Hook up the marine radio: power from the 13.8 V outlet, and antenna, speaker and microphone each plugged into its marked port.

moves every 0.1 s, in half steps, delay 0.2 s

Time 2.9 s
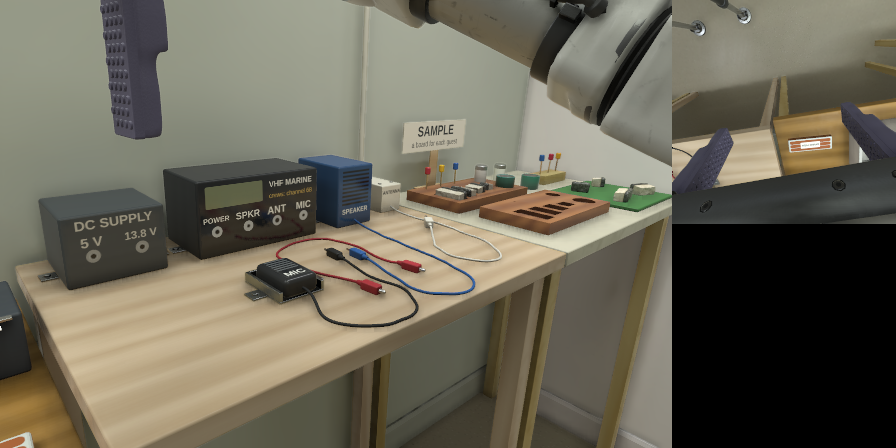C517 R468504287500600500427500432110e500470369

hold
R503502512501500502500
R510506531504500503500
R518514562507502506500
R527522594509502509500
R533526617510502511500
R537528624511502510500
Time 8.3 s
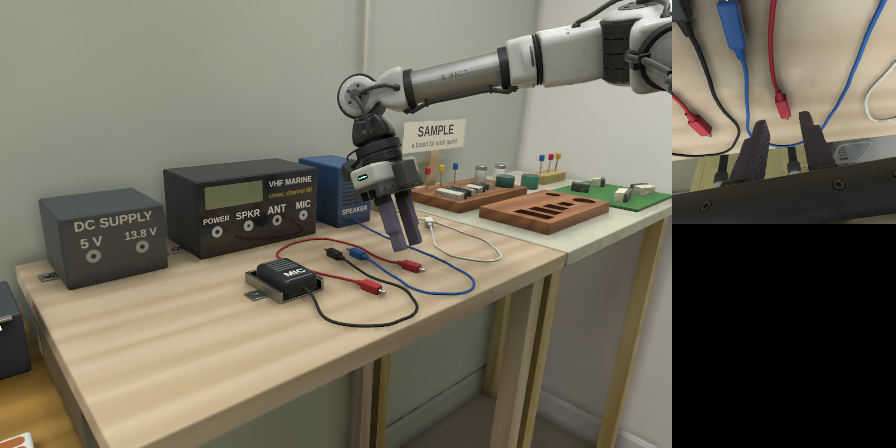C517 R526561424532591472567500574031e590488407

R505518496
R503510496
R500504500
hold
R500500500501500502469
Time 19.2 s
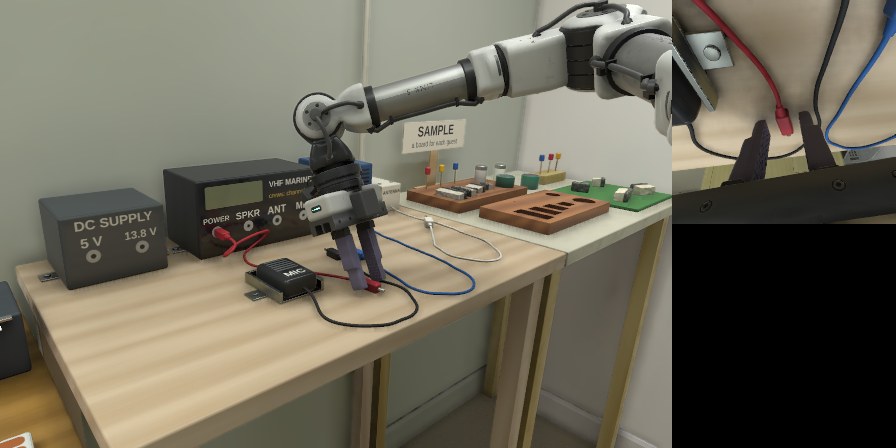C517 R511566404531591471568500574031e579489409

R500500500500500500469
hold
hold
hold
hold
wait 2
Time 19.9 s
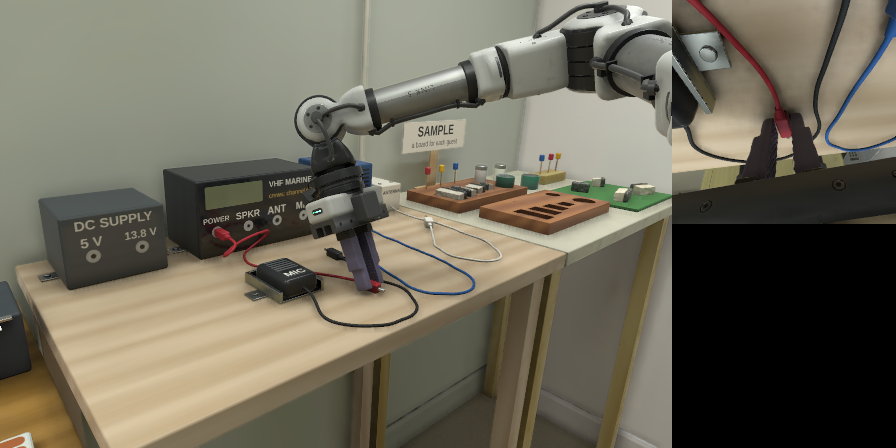C517 R511567404531591471568500574012e579489409

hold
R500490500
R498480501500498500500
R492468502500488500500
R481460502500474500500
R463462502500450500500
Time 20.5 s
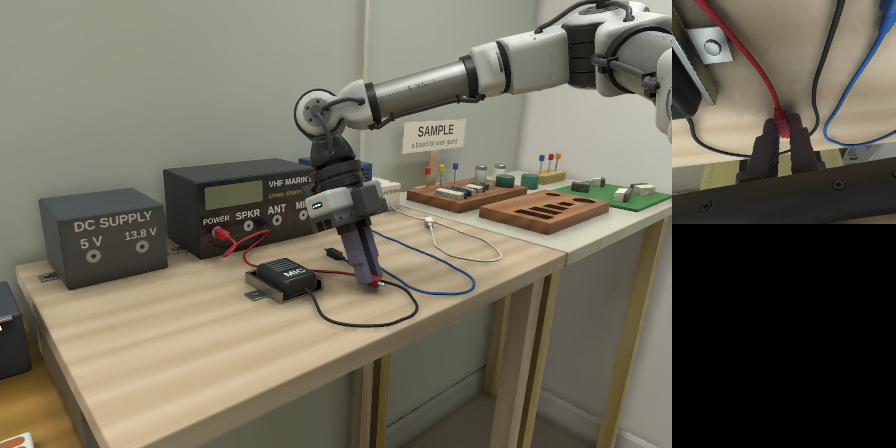C517 R510563404532591473565500576012e578487408

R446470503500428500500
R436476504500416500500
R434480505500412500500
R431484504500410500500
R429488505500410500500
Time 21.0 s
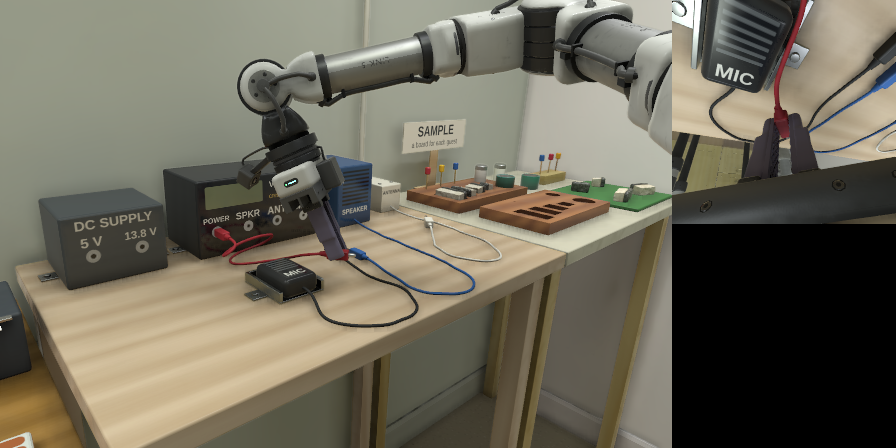C517 R496555405542591498505500600012e560484408

R427492504500410500500
R425494505501410502500
R424496503501410502500
R423496501500410500500
R420498500500410500500
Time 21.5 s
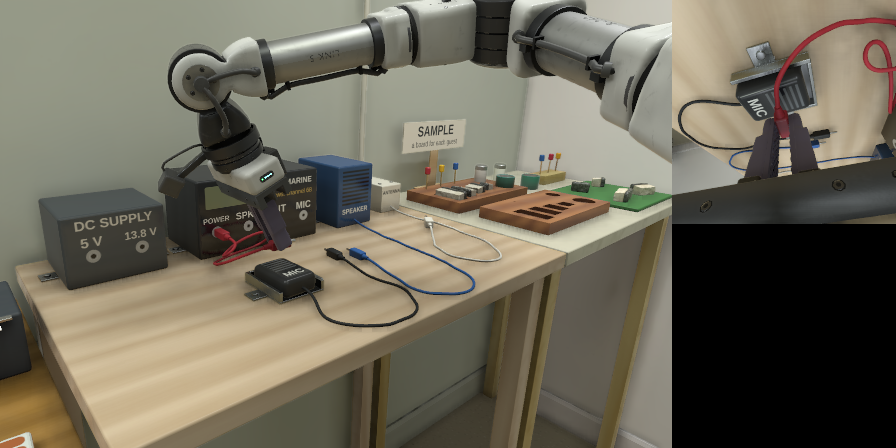C517 R476552406530590531428500569012e545482405

R420500500498410501500
R421504497498410501500
R420510496501410502500
R421512493501410502500
R423514492498412501500
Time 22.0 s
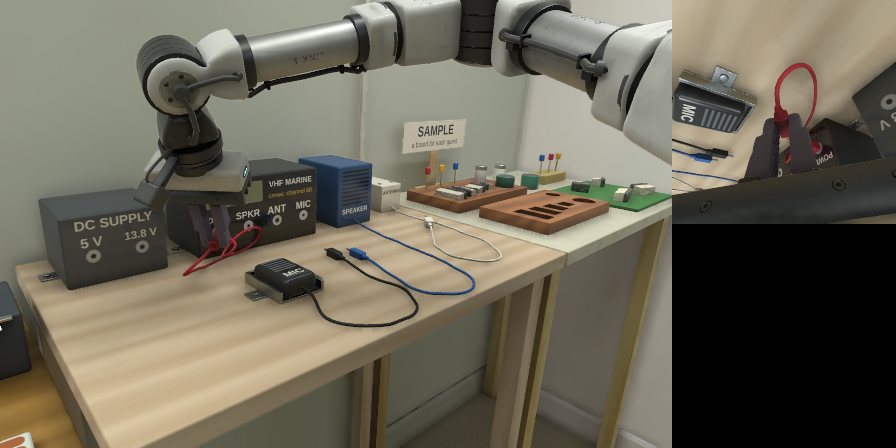C517 R454553405497590543400500492012e541483404

R433516499498426501500
R445516506500446500500
R462514514500470500500
R475512516500488500500
R486506513
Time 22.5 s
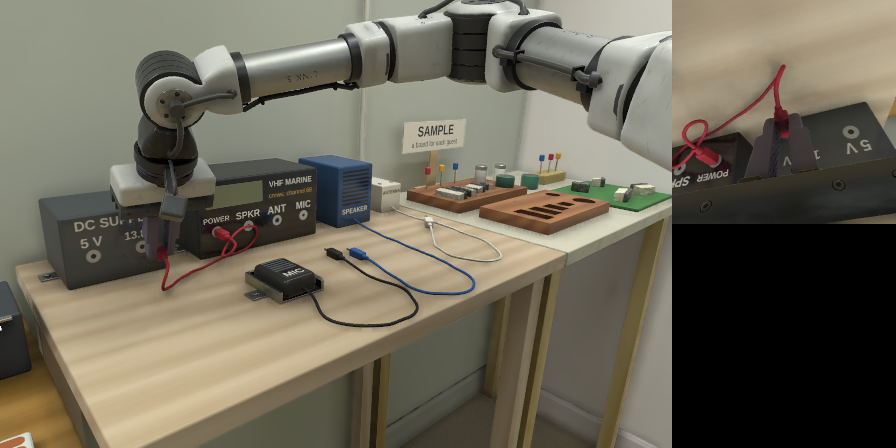C517 R437557406474591534422501438012e540489405

R494502507
R497500504
hold
hold
hold
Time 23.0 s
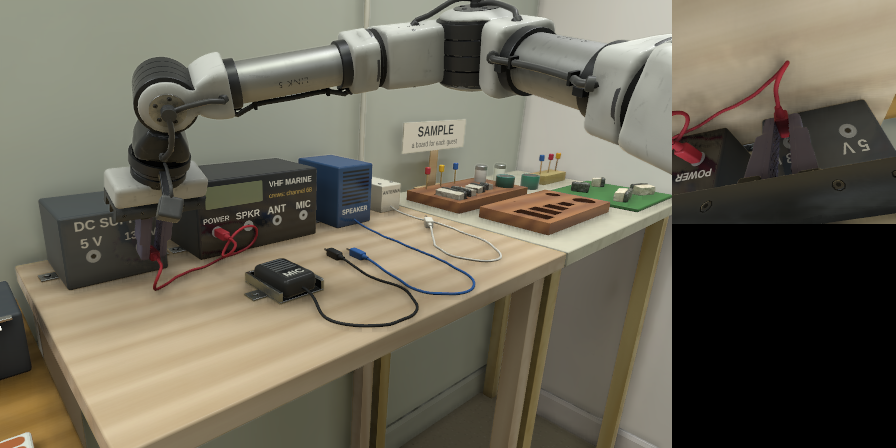C517 R435558408474591533423501437012e538490405

R499500503
R498500505498498501500
R493502508
R489502514
R487502515500498500500
R488500517503498501500
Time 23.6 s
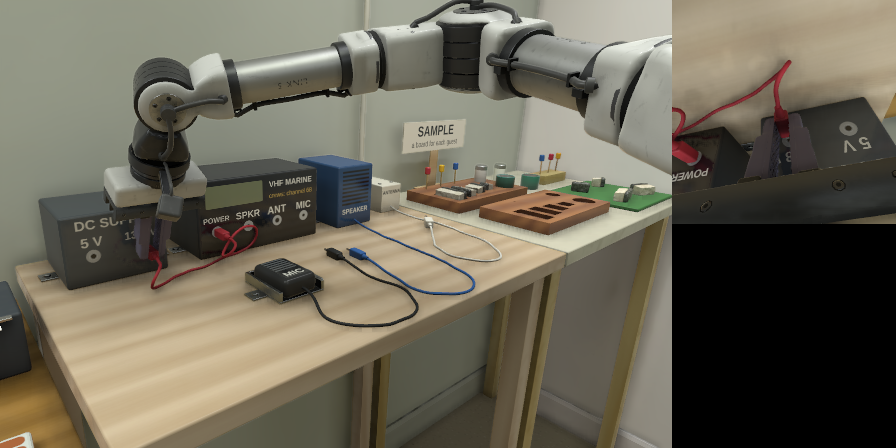C517 R434558410473591532423500436012e538491405

R485500520504500503500
R484500523504500505500
R487500519504500505500
R483500521507500506500
hold
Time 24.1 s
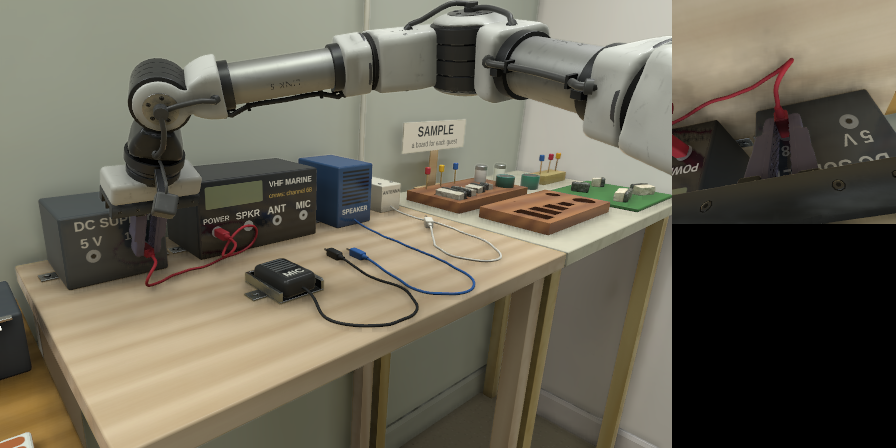C517 R432558411473591532424500435012e536491405

R485502520
R494502512504500503500
R501502502501500502500
R504502498500500500500
hold
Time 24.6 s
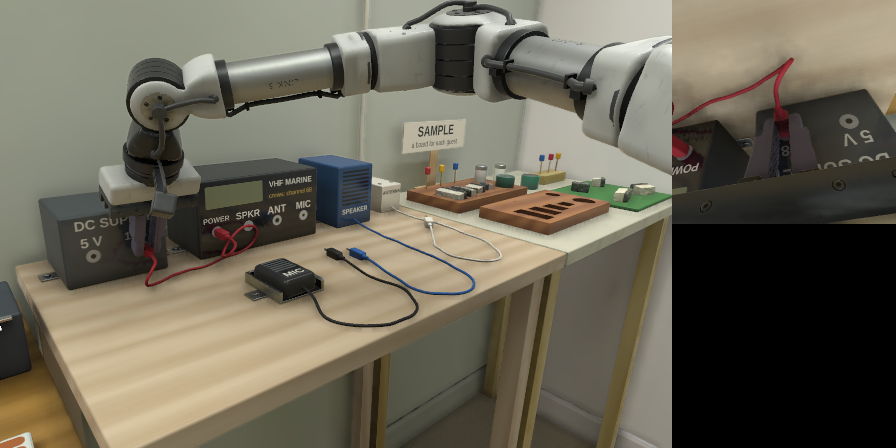C517 R432558411473591532423500436012e536491405

hold
R503502501500500500514
hold
hold
hold
hold
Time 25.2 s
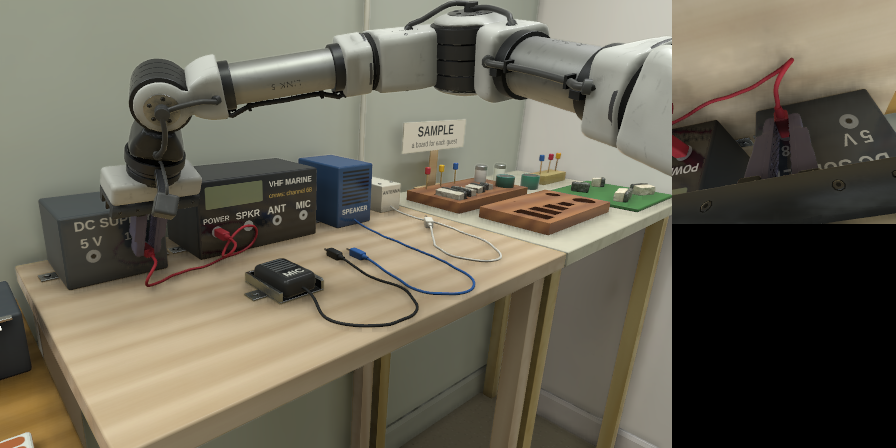C517 R432558411472591532424500435017e537491405

hold
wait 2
R504490494
R511480490e510494502
R530472493
R551470500500502500503
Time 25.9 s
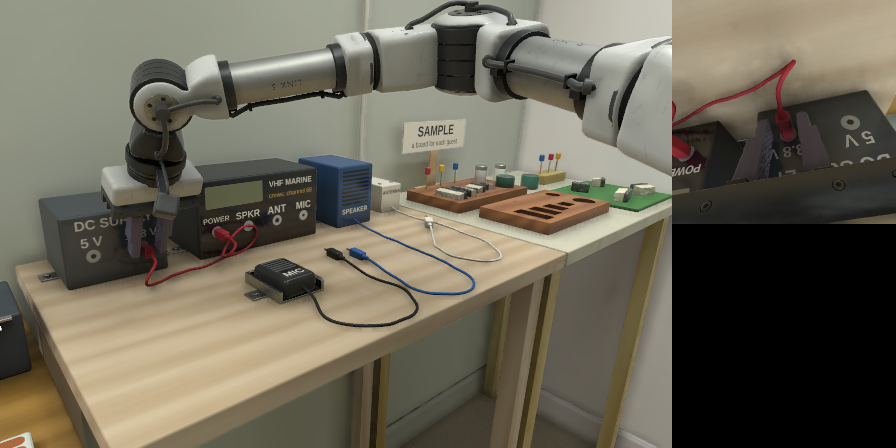C517 R433557410473591532424500435026e538490405

R578480514
R601494527500502500500
R611500534
R614502535497504499500
R615502536499504498500
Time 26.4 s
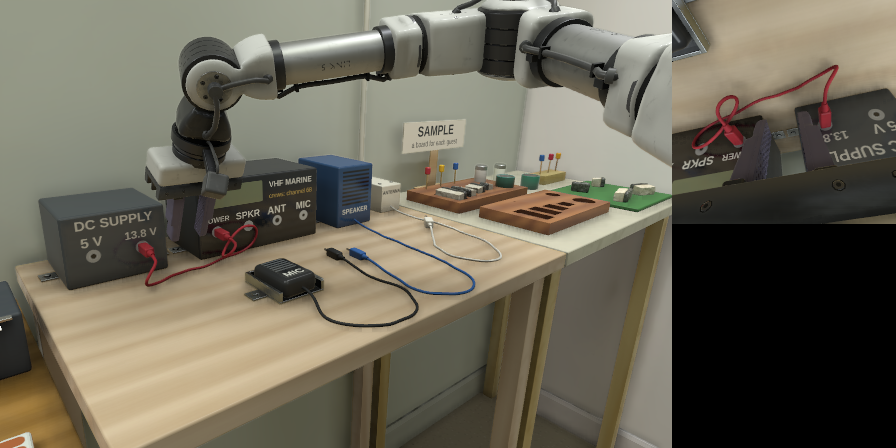C517 R453552414473590533423500437029e560485408

R615502536500504500500
R615504536e616502483
R615504536500502500500e614506475
R614502535500504500500
R611504534
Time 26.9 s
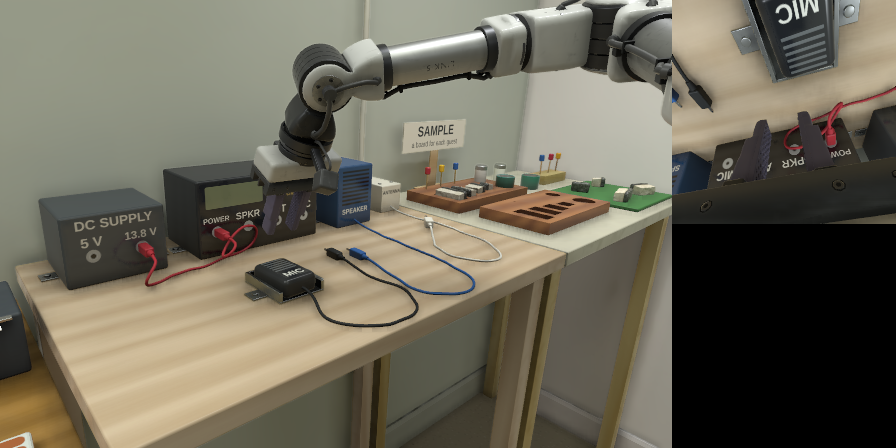C517 R481552423474591533421500439029e585484406

R594510531
R573516523499502498500
R542520513
R518518505
hold
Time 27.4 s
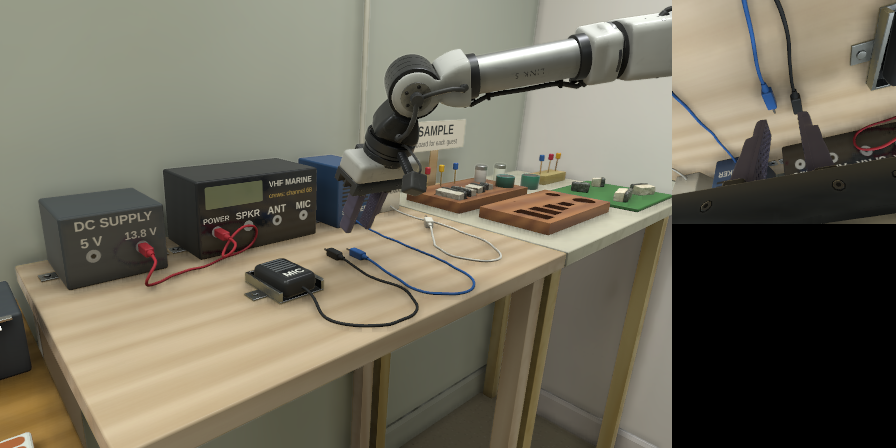C517 R509555432475591534420500441029e612486396

hold
hold
R481496498500500500485
R460490495
R429482490500496500500
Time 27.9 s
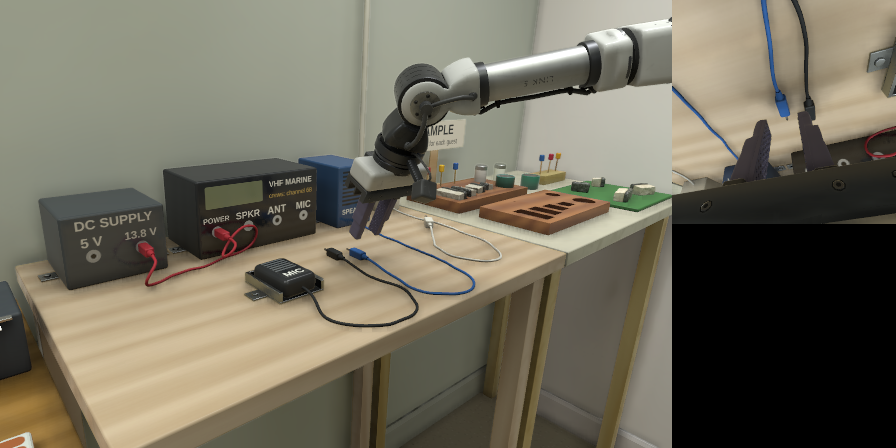C517 R510557432475591534419500441029e611486397

R402476485500494500500
R384472480500494500500
R380474480500496500500
R380484480
R383494478500498500500
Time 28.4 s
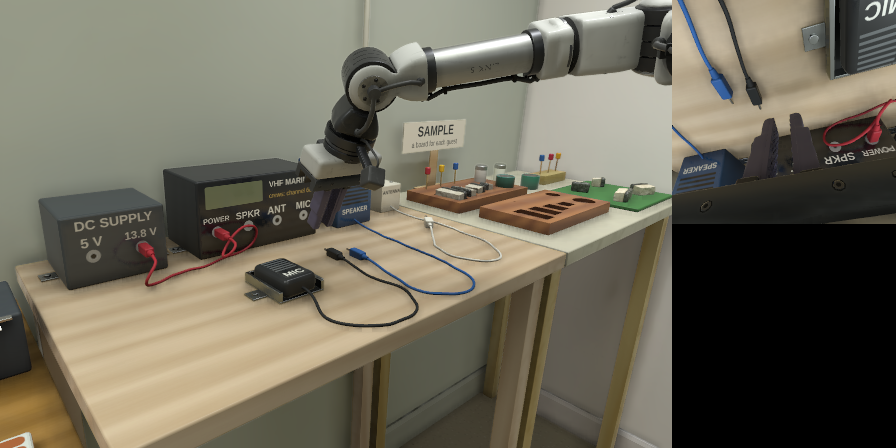C517 R485551428474591533422500438014e587484406

R385504477
R389514480
R404524484e404530503
R422532490e422530499
R446542499e446530499
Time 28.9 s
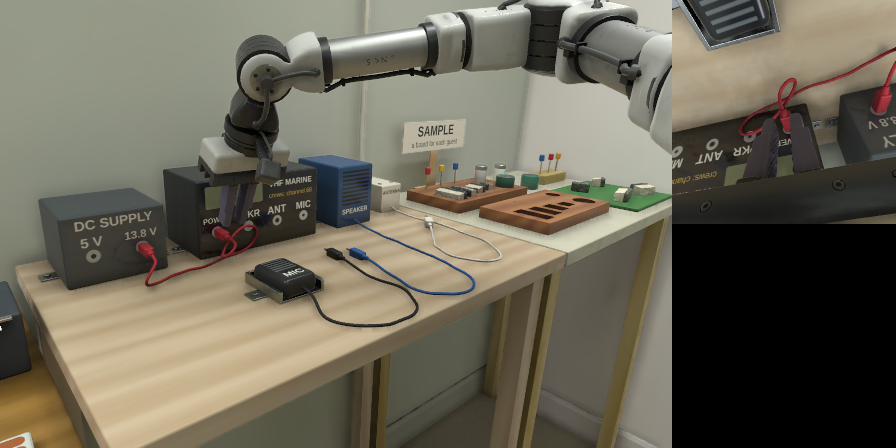C517 R454551422474591532423500437014e557487409

R469550506
R486548507
R493542503
R498528501
R501520497
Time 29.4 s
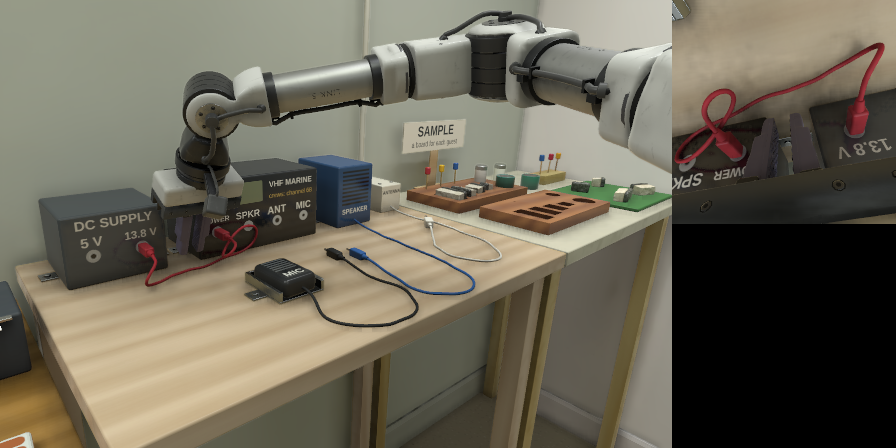C517 R443563422473591532423500437014e548495409

R505510496
R507502492
R513500481
R517500470
R524500458
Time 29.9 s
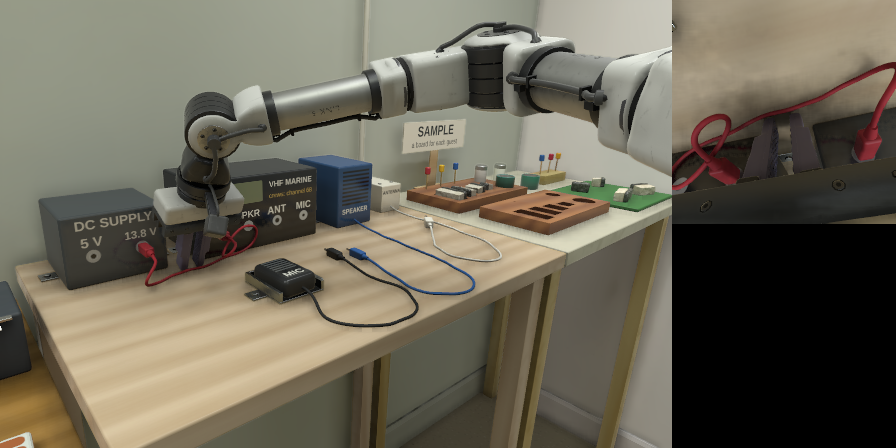C517 R444567421473591532423500437014e549495409

R529498449
R533498443
R533498440
R533500438
R533500438
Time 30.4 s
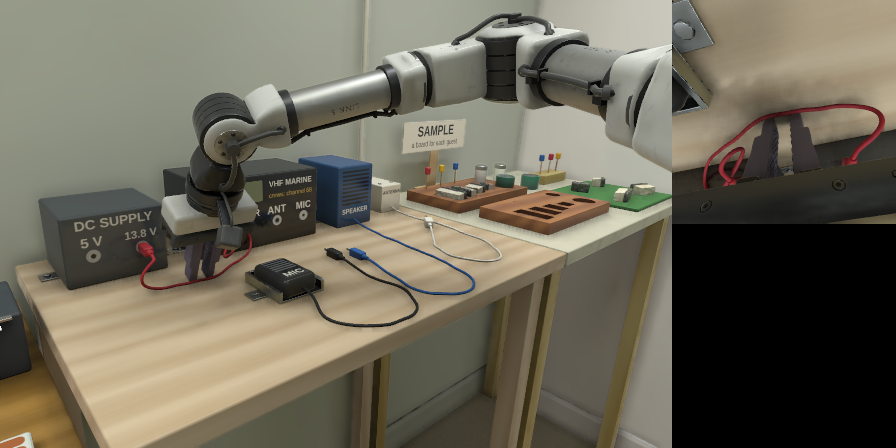C517 R452567408473591533423500437014e554492409

R532498441
R529494449
R521484466e508490498
R512470483e513490500
R508452498
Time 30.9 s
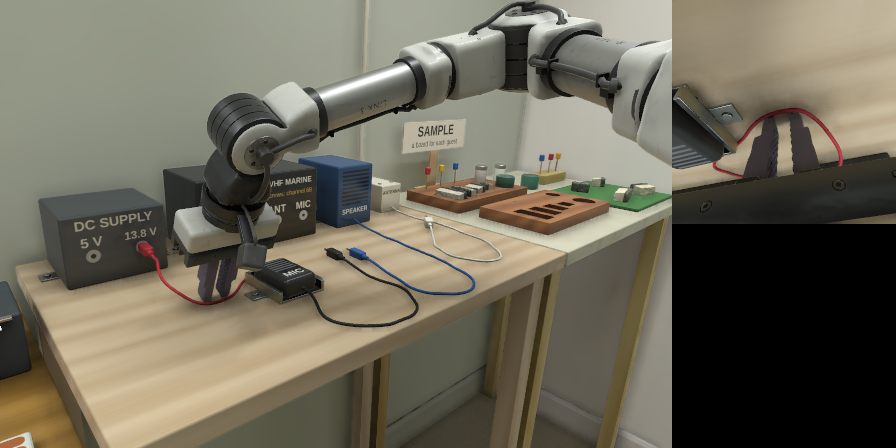C517 R460566393473591533423500437014e556489409

R508440507
R506450508
R503468505
R502484504
hold
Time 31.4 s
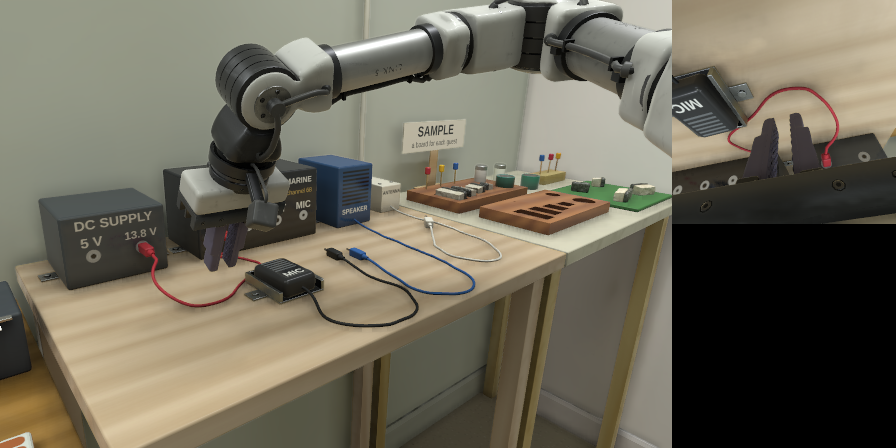C517 R463553393473591532423500437014e560483408

hold
hold
R512502512500500500514
R528502527
R553502546
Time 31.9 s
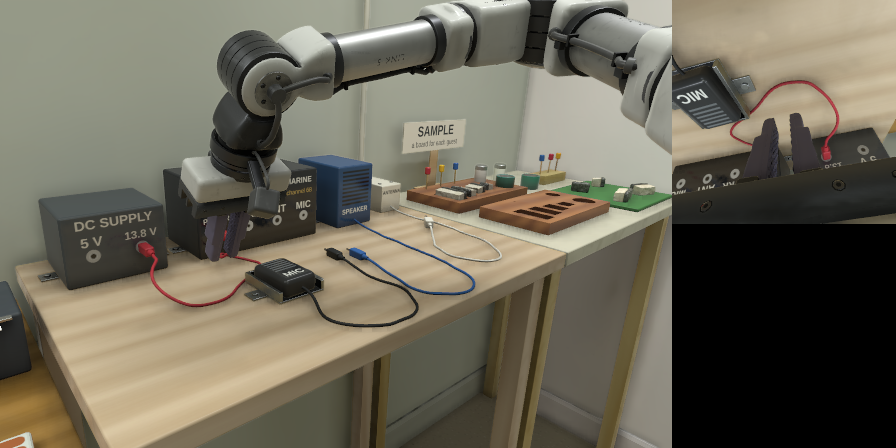C517 R463552393473591532423500437014e561482408

R573502561500502500500
R584502571501504502500
R591502574
R591502576500502500500
R589502575499504498500
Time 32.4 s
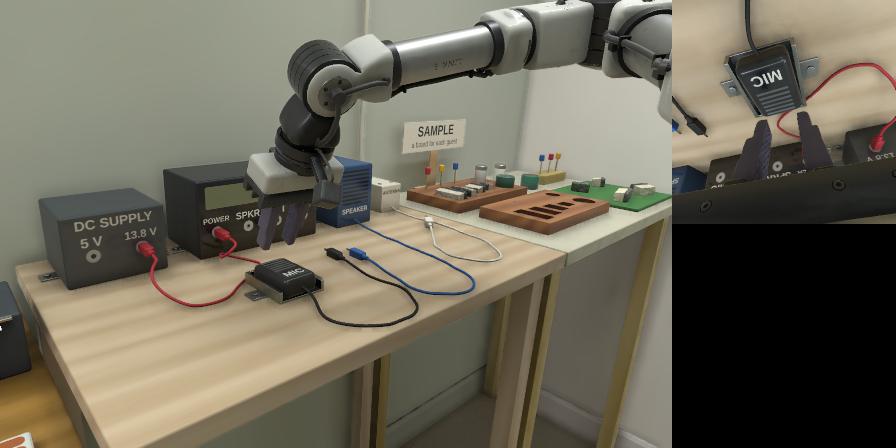C517 R483553411473590533421499438028e587483406

R589504575e587514470
R585506572502504499500
R572510563
R555516547
R533518527
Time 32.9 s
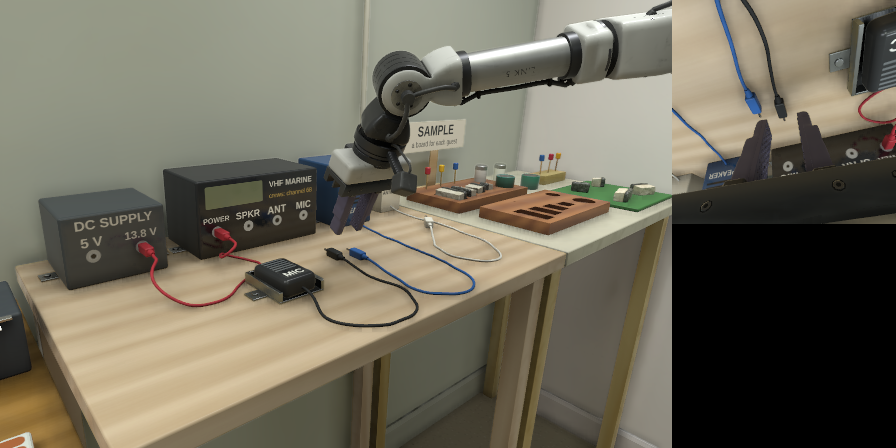C517 R506554430475590534420500440028e609486398

R511516510
hold
R500504500
hold
R500500500
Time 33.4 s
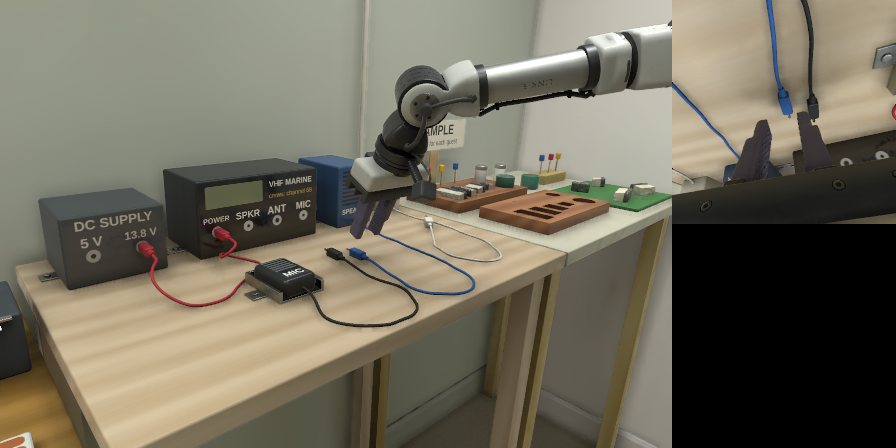C517 R510557434475591534420500440028e612488397

R500502500
R499510503
R495522504
R493536508
R492542511
R494532507
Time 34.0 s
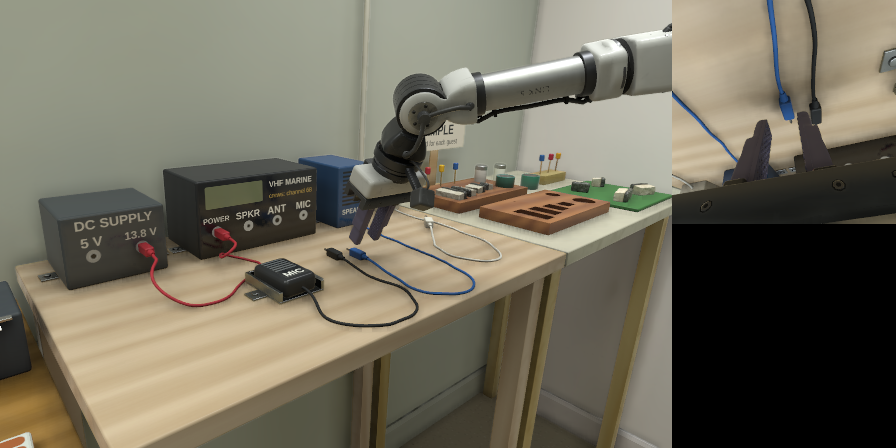C517 R509562435475591534420500440028e611490398

R497518504
R499508503
hold
hold
R499498498498500501472
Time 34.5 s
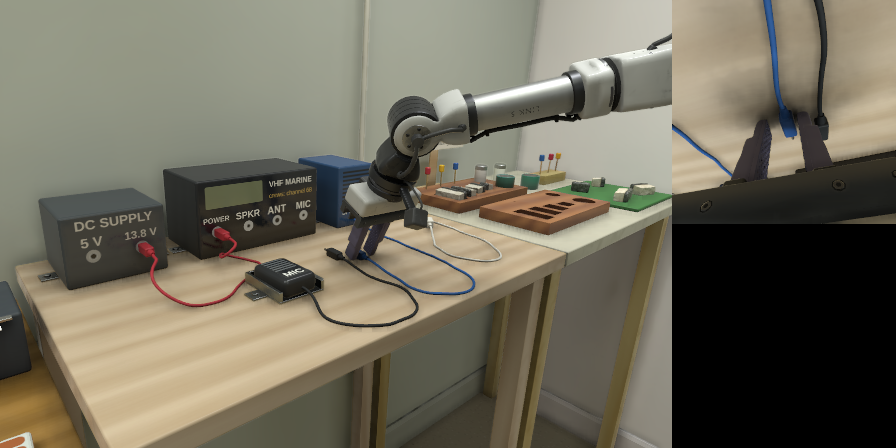C517 R509567436475591534420500440028e610493399

hold
R500500500
hold
hold
hold
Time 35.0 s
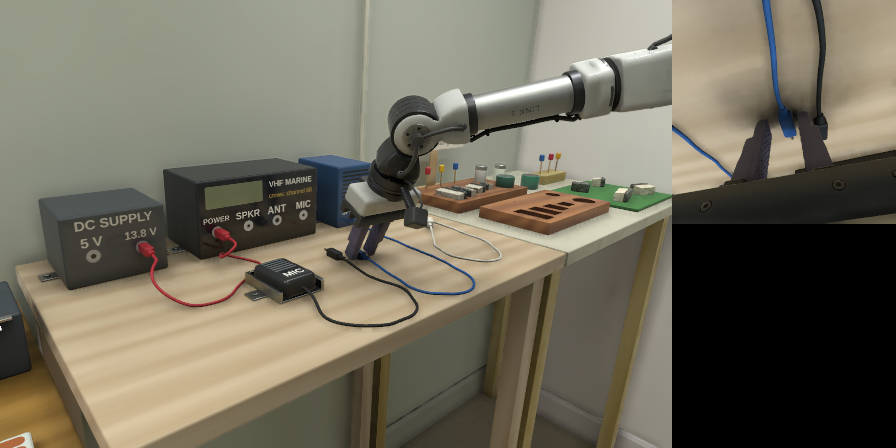C517 R509567436475591534420499440015e610493399

hold
hold
R500490500
R498480501
R484468499
R466464494
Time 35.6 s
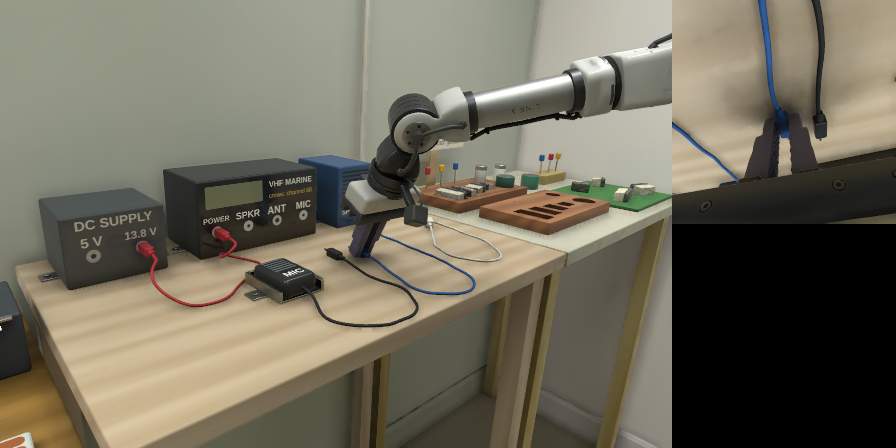C517 R508565436475591534420500440012e610492399

R436470491502498499500
R408480488502496499500
R391486485500496500500
R388490487500496500500
R401494492501496502500
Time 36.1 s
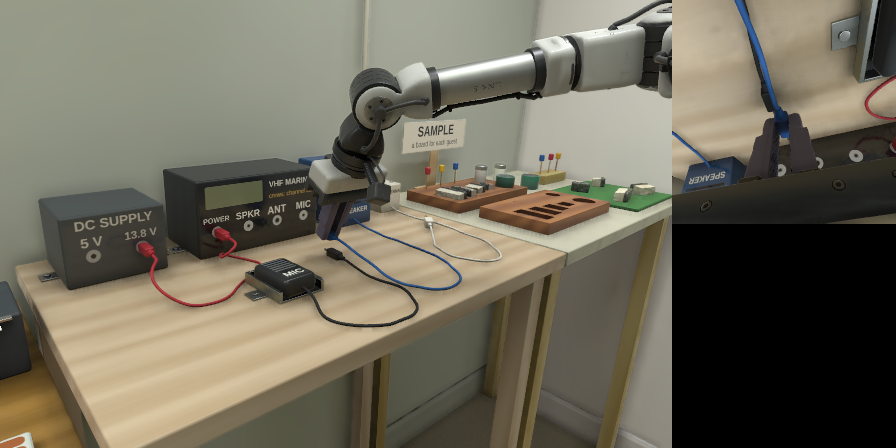C517 R489558433474591533421500439012e593488406

R420500500
R447504510
R469506515e472516507
R484504514
R494500510
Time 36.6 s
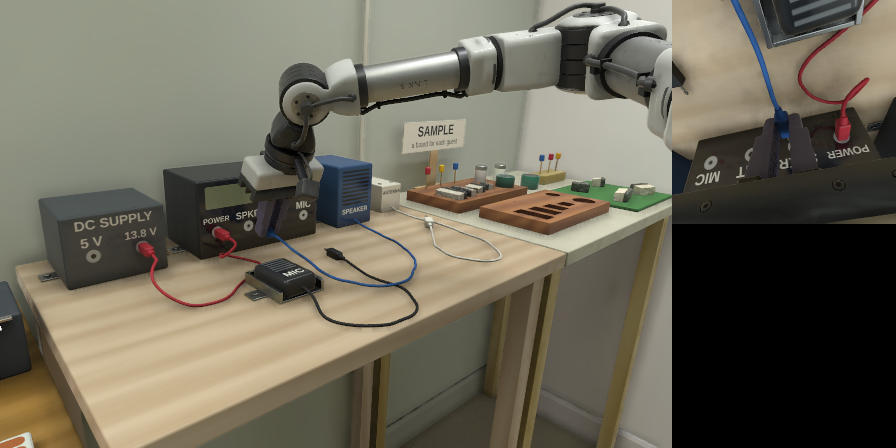C517 R470558434473590533422500437012e575491410

hold
hold
hold
R497500504
R494502505499498498500
R490502507
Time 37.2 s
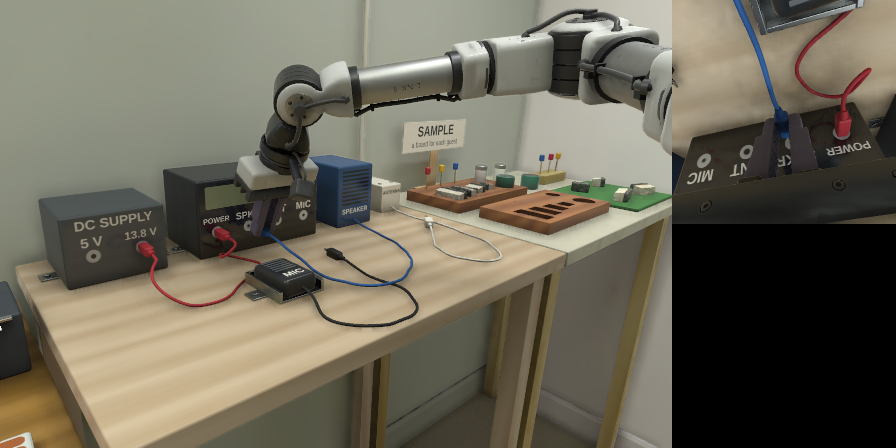C517 R469558435473590533422500437012e574491410

R488500512500498500500
R487500515
R486500518503500501500
R483500521504500503500
R483500521504500505500
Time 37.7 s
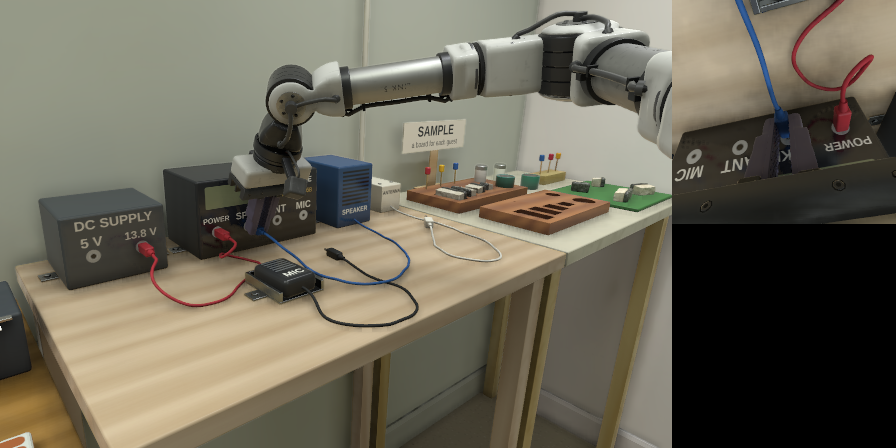C517 R466558438473591533423500436012e571492410

R486500518504500505500
R485500520507500506500
hold
R486500518
R493500508504500503500
R502500499500500500500
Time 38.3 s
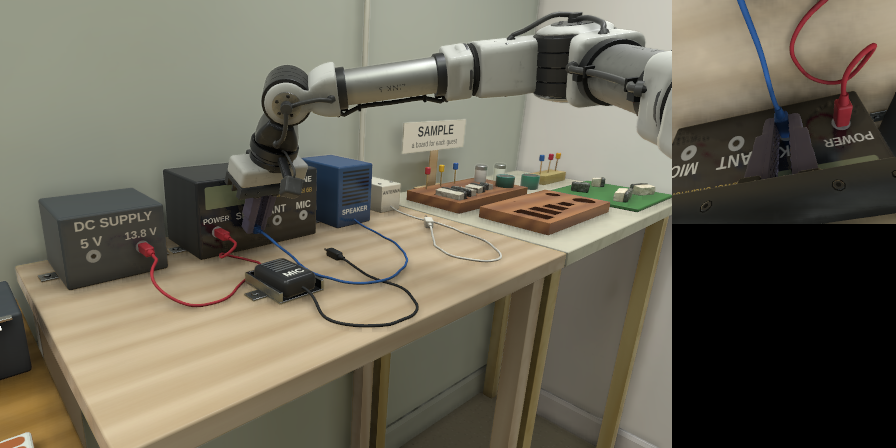C517 R465558439473590533423500436012e570493410

R503500496
hold
hold
R503500496499500498514
hold
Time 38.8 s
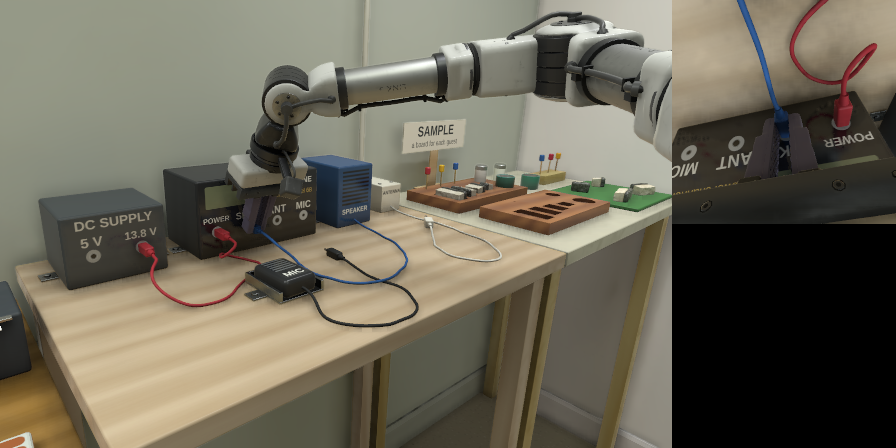C517 R465558439473590533423500436012e570492410

hold
hold
hold
hold
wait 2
R503492496
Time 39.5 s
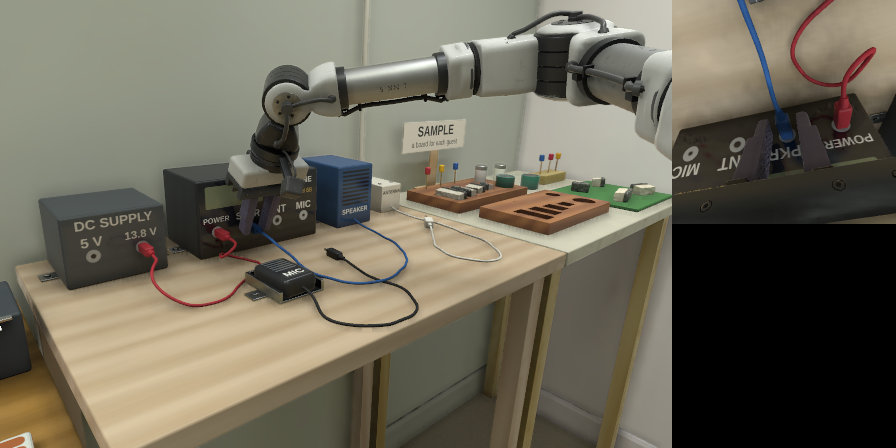C517 R465558438473591533423500436026e570492410

R507484492
R523476487
R541474485498502501505
R567480484
R588492485500504500500
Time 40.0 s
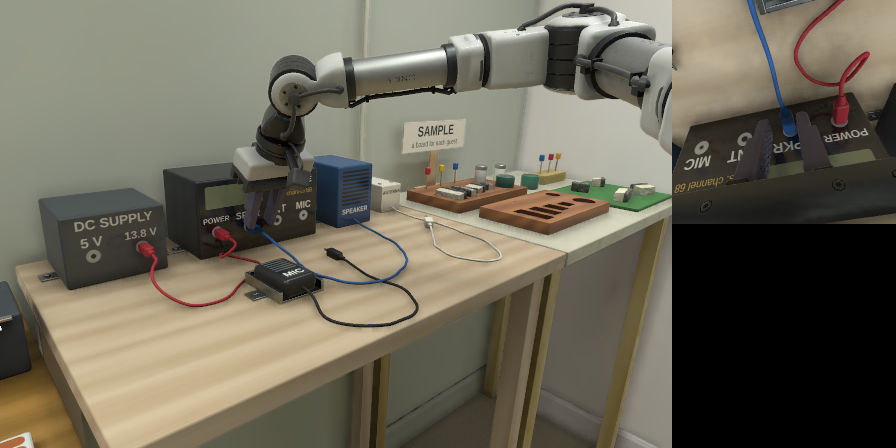C517 R470553436473591533423500437026e576489409

R600502486500506500500
R600508488
R583514489500504500500
R560518491
R533520495
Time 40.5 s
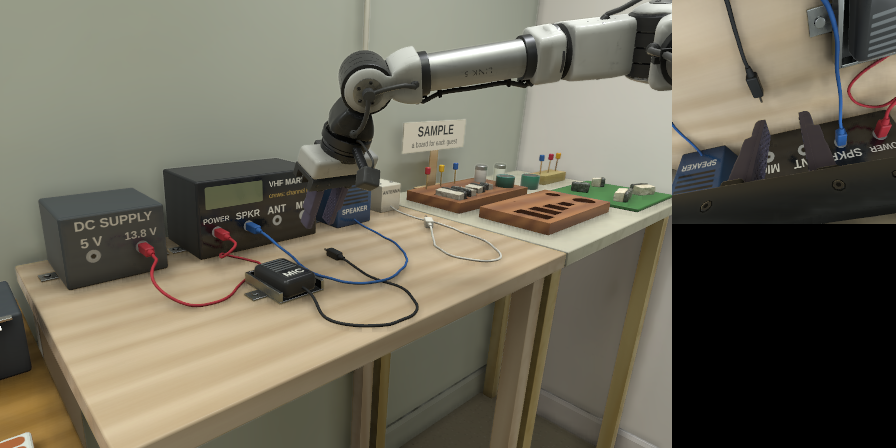C517 R495554433474590534420500440031e599486403

R513516498
R503510501
hold
hold
hold
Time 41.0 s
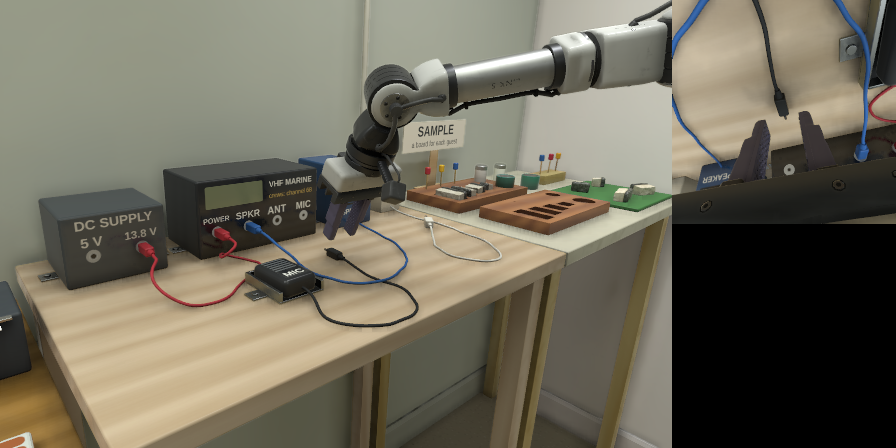C517 R500557432475591534420500440031e603488401

R499510503500502500500e497514504
R496522506500504500500
R494536512
R493542512500502500500
R495534509
R495518504
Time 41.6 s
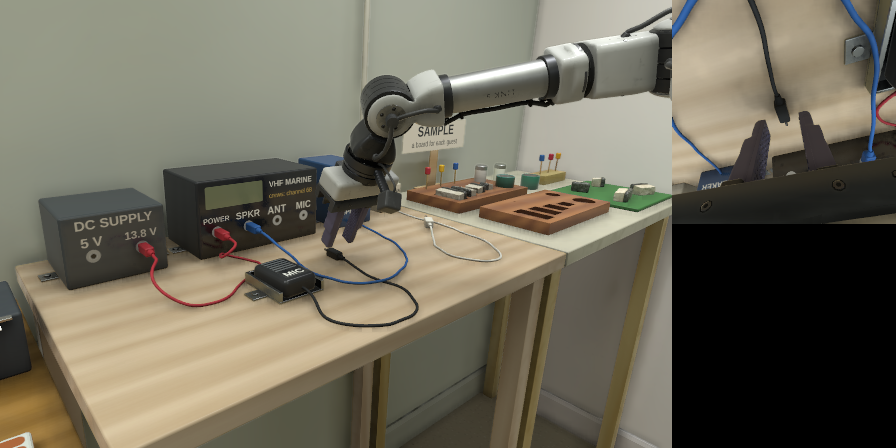C517 R499563434475591535419500442031e601492403

R499508503
hold
hold
R500498500500500500469
hold
